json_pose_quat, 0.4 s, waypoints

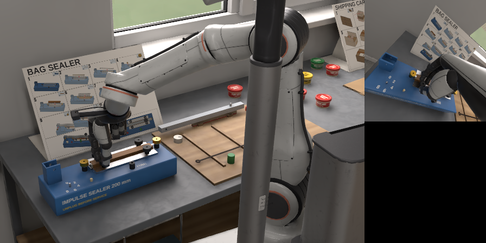R 506 275 104, -1 1 -100, 100 -5 -1, 13, tips 20 50 176, 34 84 178, 9 84 178, -15 61 79, -31 59 72. Base. Camera -729 631 887, 80 -39 -47, -43 -90 1
{"arm": {"position": [0.506, 0.275, 0.104], "rotation": [0.006, -0.723, -0.691, 0.002], "gripper": 0.013, "thumb": [0.020, 0.050, 0.176], "index": [0.034, 0.084, 0.178], "middle": [0.009, 0.084, 0.178], "ring": [-0.015, 0.061, 0.079], "little": [-0.031, 0.059, 0.072]}, "base": [0.000, 0.000, 0.000]}

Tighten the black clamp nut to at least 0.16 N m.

{"arm": {"position": [0.507, 0.276, 0.103], "rotation": [0.002, -0.920, -0.392, 0.004], "gripper": 0.000, "thumb": [0.024, 0.064, 0.172], "index": [0.032, 0.076, 0.176], "middle": [0.009, 0.078, 0.176], "ring": [-0.015, 0.062, 0.079], "little": [-0.030, 0.059, 0.073]}}
